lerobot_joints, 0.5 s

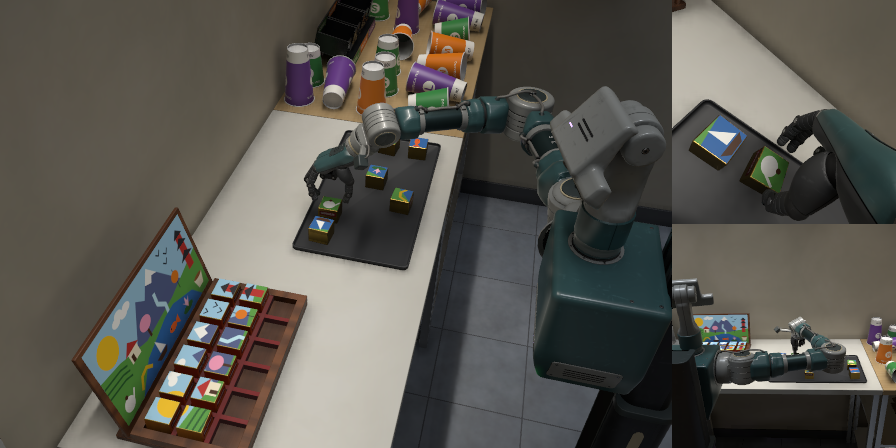R joints 80 76 -79 105 68 -60 33, 557 -345 65, 0 0 -100, 100 1 0, 54, tips 15 12 124, 24 82 125, 6 81 125, -10 40 66, -21 39 59. Torso joints 628. Base. Camera 236 817 1032, 19 -73 -66, -97 -26 0
{"j1.pos": 79.6, "j2.pos": 76.1, "j3.pos": -79.0, "j4.pos": 104.8, "j5.pos": 68.3, "j6.pos": -59.5, "j7.pos": 33.1, "grip.pos": 56, "thumb_x.pos": 14.9, "thumb_y.pos": 12.2, "thumb_z.pos": 124.2, "index_x.pos": 24.0, "index_y.pos": 81.5, "index_z.pos": 125.3, "middle_x.pos": 6.4, "middle_y.pos": 81.3, "middle_z.pos": 125.0, "ring_x.pos": -9.6, "ring_y.pos": 40.4, "ring_z.pos": 65.8, "little_x.pos": -20.9, "little_y.pos": 38.7, "little_z.pos": 59.2, "t1.pos": 628.3, "forward.pos": 0.0, "left.pos": 0.0, "turn_left.pos": 0.0}

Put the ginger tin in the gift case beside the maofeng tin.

{"j1.pos": 77.3, "j2.pos": 76.1, "j3.pos": -79.8, "j4.pos": 104.5, "j5.pos": 66.5, "j6.pos": -56.8, "j7.pos": 34.0, "grip.pos": 57, "thumb_x.pos": 15.0, "thumb_y.pos": 11.9, "thumb_z.pos": 124.2, "index_x.pos": 24.0, "index_y.pos": 81.7, "index_z.pos": 125.3, "middle_x.pos": 6.4, "middle_y.pos": 81.5, "middle_z.pos": 125.0, "ring_x.pos": -9.6, "ring_y.pos": 40.4, "ring_z.pos": 66.0, "little_x.pos": -20.6, "little_y.pos": 38.7, "little_z.pos": 59.2, "t1.pos": 628.3, "forward.pos": 0.0, "left.pos": 0.0, "turn_left.pos": 0.0}
